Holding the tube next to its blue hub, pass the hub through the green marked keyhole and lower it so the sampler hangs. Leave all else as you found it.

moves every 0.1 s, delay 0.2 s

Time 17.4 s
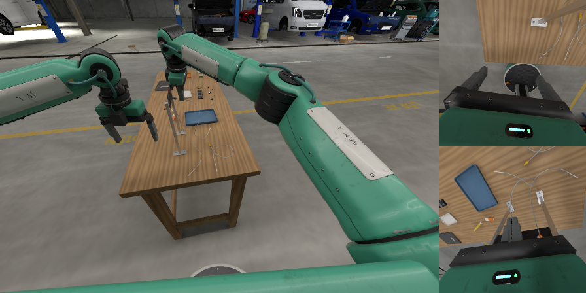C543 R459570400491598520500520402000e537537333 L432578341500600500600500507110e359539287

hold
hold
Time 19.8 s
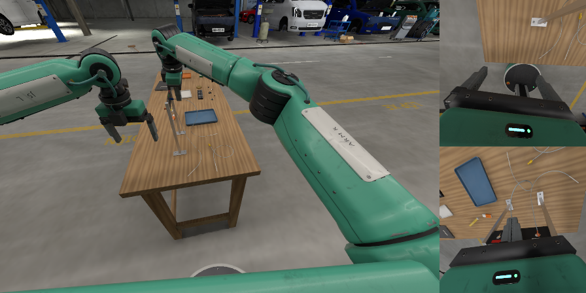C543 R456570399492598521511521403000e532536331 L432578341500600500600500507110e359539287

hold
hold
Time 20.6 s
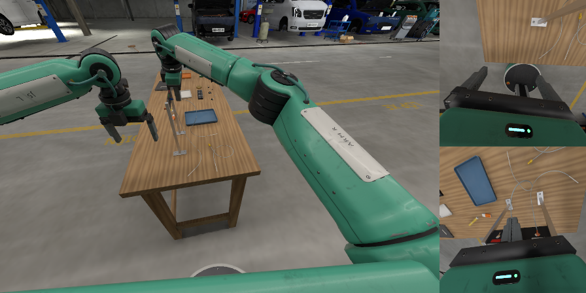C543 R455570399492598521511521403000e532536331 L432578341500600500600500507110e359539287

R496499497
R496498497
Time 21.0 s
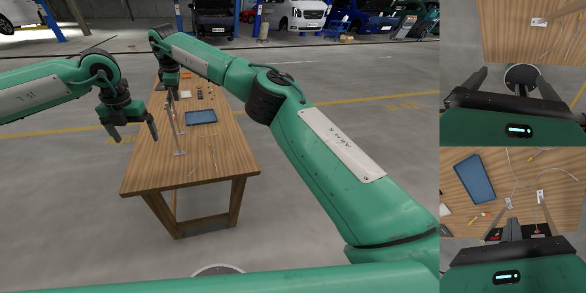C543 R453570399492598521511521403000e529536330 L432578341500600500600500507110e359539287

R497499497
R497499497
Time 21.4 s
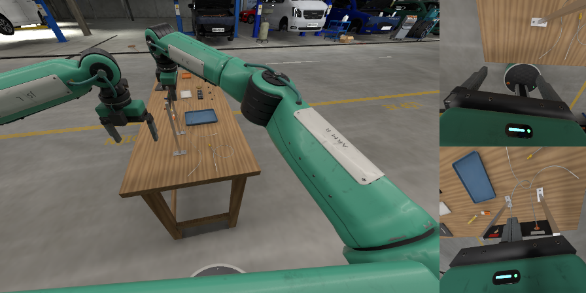C543 R451570398492598521511521403000e527536329 L432578341500600500600500507110e359539287

R501503499
R502505499
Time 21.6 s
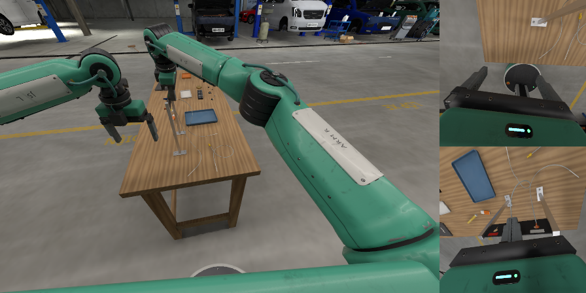C543 R451570398492598521511521403000e526536329 L432578341500600500600500507110e359539287

R503504498
R502504498
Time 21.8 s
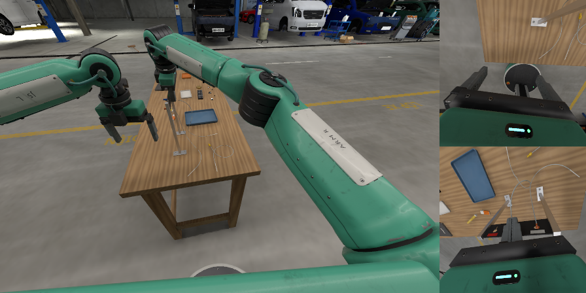C543 R451571398492598521511521403000e526536329 L432578341500600500600500507110e359539287

R502504498
R502504498
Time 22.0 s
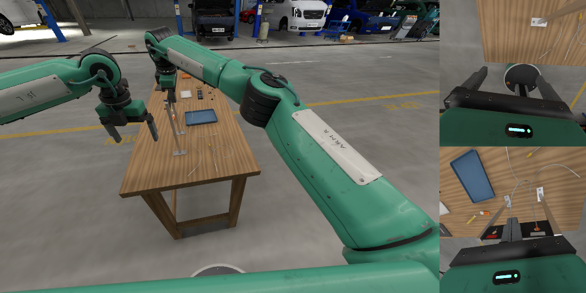C543 R451572398492598521511521403000e527537330 L432578341500600500600500507110e359539287

R502503499
hold
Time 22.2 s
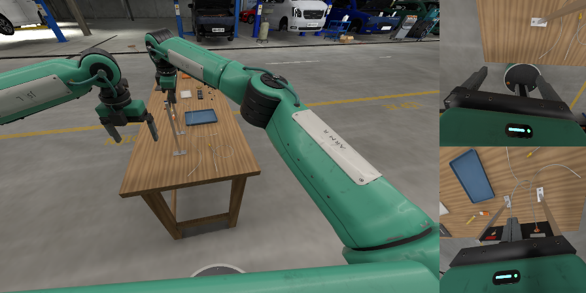C543 R451573398492598521511521403000e527537330 L432578341500600500600500507110e359539287

hold
hold
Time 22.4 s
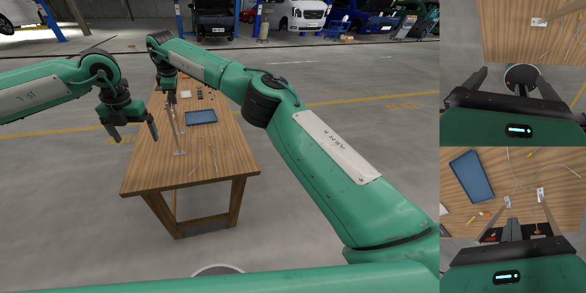C543 R451574398492598521511521403000e527538330 L432578341500600500600500507110e359539287

hold
hold
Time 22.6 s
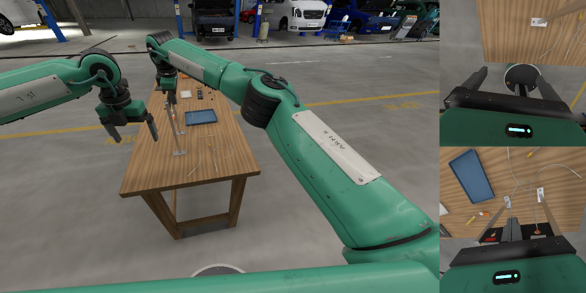C543 R451574398492598521511521403000e527538330 L432578341500600500600500507110e359539287

hold
hold
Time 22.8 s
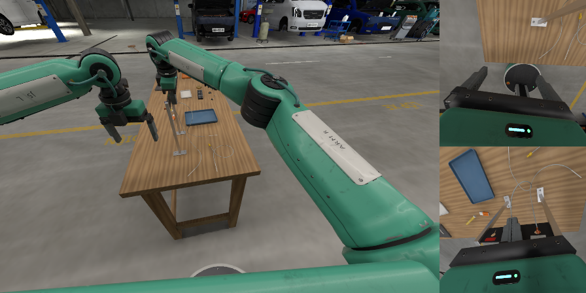C543 R451574398492598521511521403000e527538330 L432578341500600500600500507110e359539287

hold
hold
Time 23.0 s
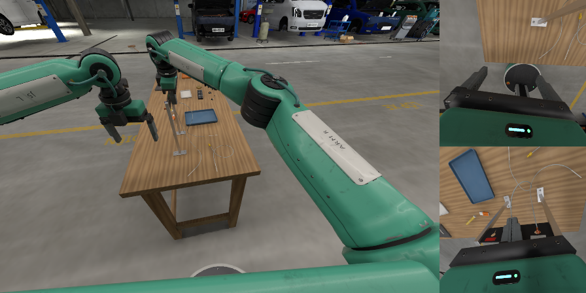C543 R451574398492598521511521403000e527538330 L432578341500600500600500507110e359539287

hold
R502499498500500500510
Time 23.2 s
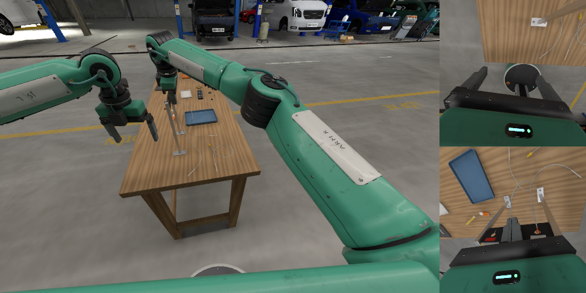C543 R451574398492598521511521403000e527538330 L432578341500600500600500507110e359539287

R502499498500500500509
hold
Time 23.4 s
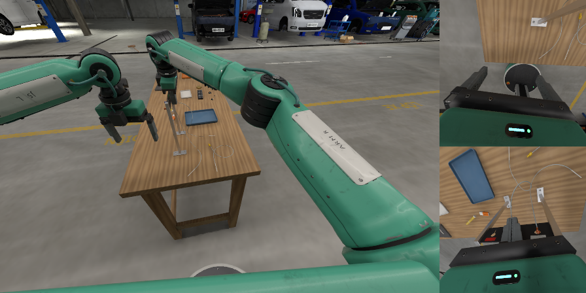C543 R451574398492598521511521403010e527538330 L432578341500600500600500507110e359539287

hold
R502497498
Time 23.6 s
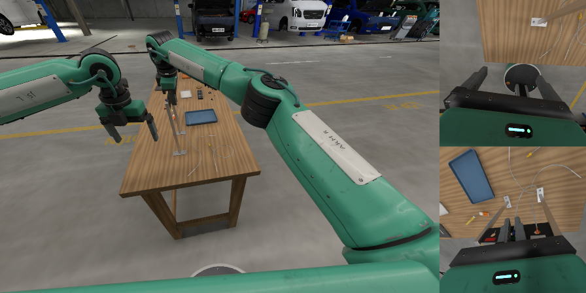C543 R451574398492598521511521403010e527538330 L432578341500600500600500507110e359539287

R503493497
R505487497501500501512
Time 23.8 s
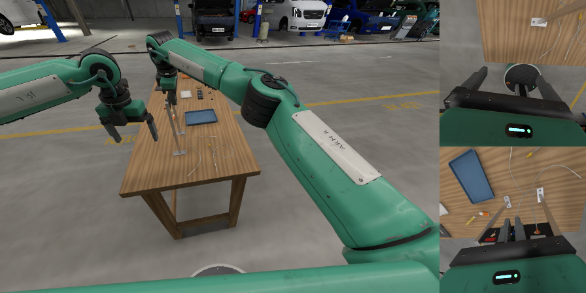C543 R451574398492598521511521403010e527538330 L432578341500600500600500507110e359539287

R508481496
R514476496500500500540
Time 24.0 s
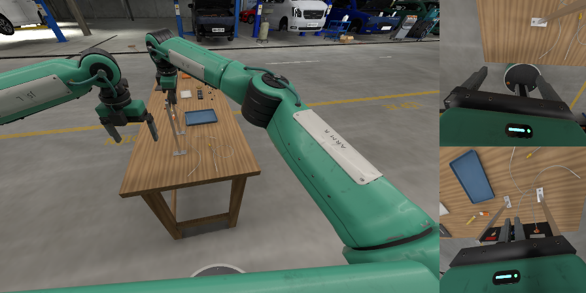C543 R451571398492597521511522403011e529537330 L432578341500600500600500507110e359539287

R521473497500500500530
R525474498500500500527
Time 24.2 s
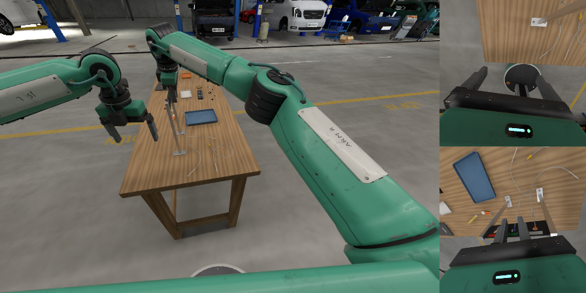C543 R453568398492597521511522403032e530536330 L432578341500600500600500507110e359539287

R526478499
R523482499
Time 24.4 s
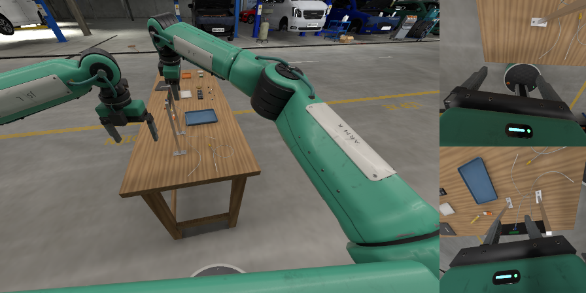C543 R458561397492597522511522403070e536531332 L432578341500600500600500507110e359539287

R516487499
R510491499
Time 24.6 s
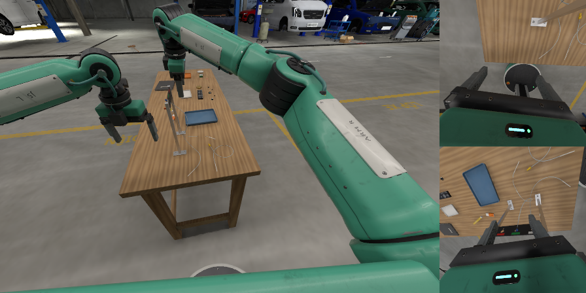C543 R462558397492597521511522403070e538530332 L432578341500600500600500507110e359539287

R506495499
hold
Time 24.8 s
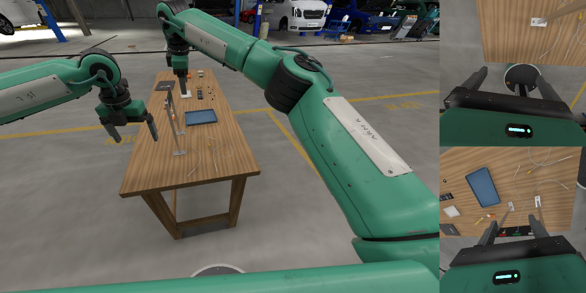C543 R465556397492597521511522403070e541529332 L432578341500600500600500507110e359539287

hold
hold
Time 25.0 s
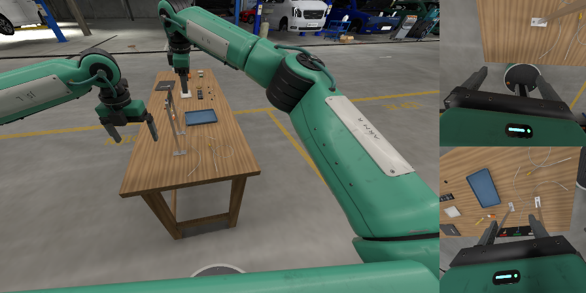C543 R466555398492597521511522403070e542529332 L432578341500600500600500507110e359539287

hold
hold
hold
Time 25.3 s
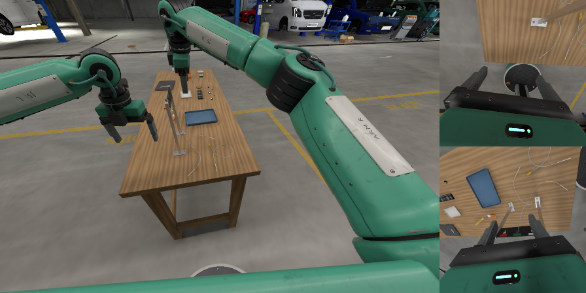C543 R466555398492597521511522403070e542529332 L432578341500600500600500507110e359539287

hold
hold
hold
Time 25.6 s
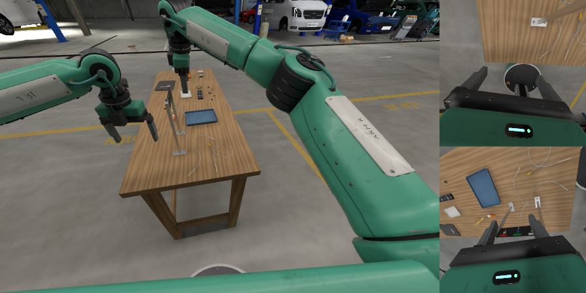C543 R466555398492597521511522403070e542529332 L432578341500600500600500507110e359539287

hold
hold
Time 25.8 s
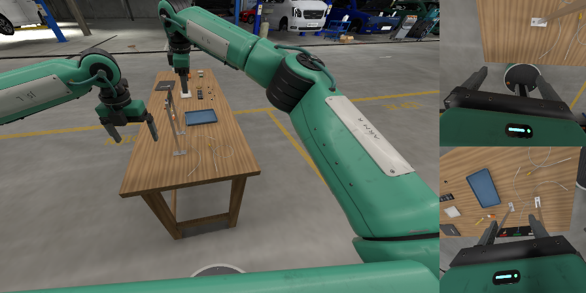C543 R466555398492597521511522403070e542529332 L432578341500600500600500507110e359539287

hold
hold
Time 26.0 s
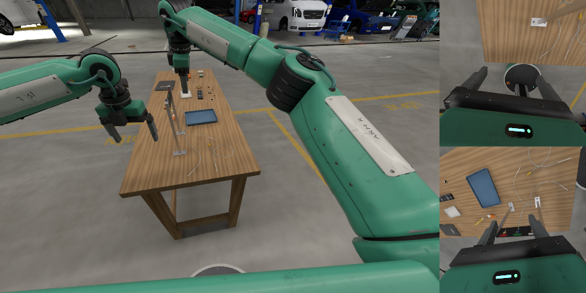C543 R466555398492597521511522403070e542529332 L432578341500600500600500507110e359539287

hold
hold
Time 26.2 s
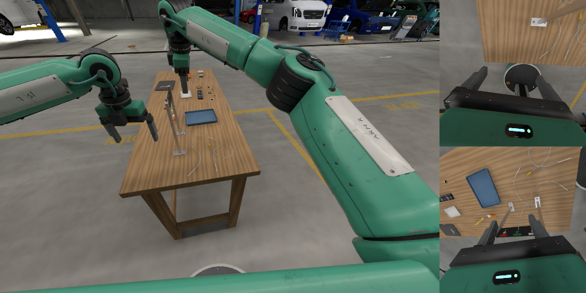C543 R466556398492597521511522403070e542529332 L432578341500600500600500507110e359539287

hold
hold
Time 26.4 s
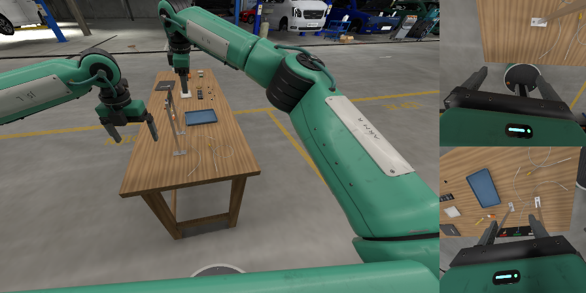C543 R466556398492597521511522403070e542529332 L432578341500600500600500507110e359539287

done
